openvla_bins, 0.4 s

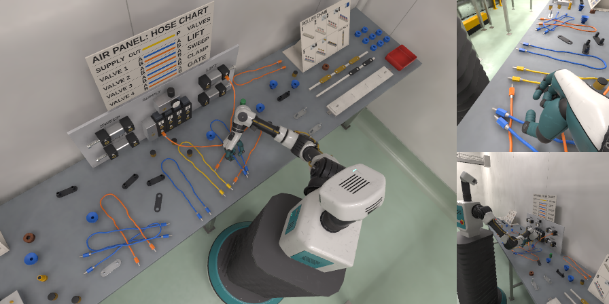R 40 30 1515, 24 76 60, -80 51 -33, 10, tips 17 29 107, 18 65 108, 6 43 74, -10 41 66, -21 39 60. Base. Camera 2301, 11 -42 -90

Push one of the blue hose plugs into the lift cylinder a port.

139 143 140 146 93 89 29 128 128 128 128 128 128 128 128 128 128 128 128 128 128 128 128 128 128
